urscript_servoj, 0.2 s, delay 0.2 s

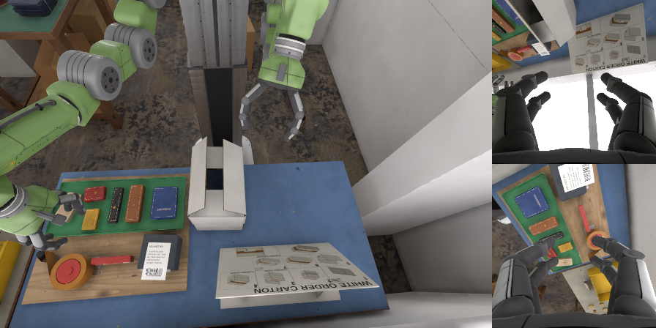R joints 21 51 39 19 54 -140 56, 647 -405 1145, 1 0 -100, 92 -38 1, 54, tips 18 -35 146, 18 35 146, -18 35 147, -18 -35 146. L joints -9 -13 92 75 80 -159 -27, 521 90 1300, 56 -25 -79, 40 91 -1, 80, tips 18 48 146, 18 -48 147, -18 -48 147, -18 48 147. Torso joints 814. Base. Camera 829 -21 1713, -46 11 -88, 13 99 5
servoj([0.3602, 0.8932, 0.6848, 0.3281, 0.9415, -2.4375, 0.9703]) # right
rq_move(145) # right
set_thumb([0.018, -0.035, 0.146]) # right
set_index([0.018, 0.035, 0.146]) # right
set_middle([-0.018, 0.035, 0.147]) # right
set_ring([-0.018, -0.035, 0.146]) # right
servoj([-0.1634, -0.2226, 1.6054, 1.3148, 1.3985, -2.7817, -0.4680]) # left
rq_move(93) # left
set_thumb([0.018, 0.048, 0.146]) # left
set_index([0.018, -0.048, 0.147]) # left
set_middle([-0.018, -0.048, 0.147]) # left
set_ring([-0.018, 0.048, 0.147]) # left
set_torso([0.814])
set_base([0.000, 0.000, 0.0000])

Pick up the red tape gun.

servoj([0.3587, 0.9017, 0.6727, 0.3276, 0.9373, -2.4323, 0.9680]) # right
set_middle([-0.018, 0.035, 0.146]) # right
servoj([-0.1614, -0.2156, 1.5990, 1.3124, 1.3973, -2.7795, -0.4712]) # left
rq_move(91) # left
set_index([0.018, -0.049, 0.146]) # left
set_base([-0.025, -0.090, 0.1075])
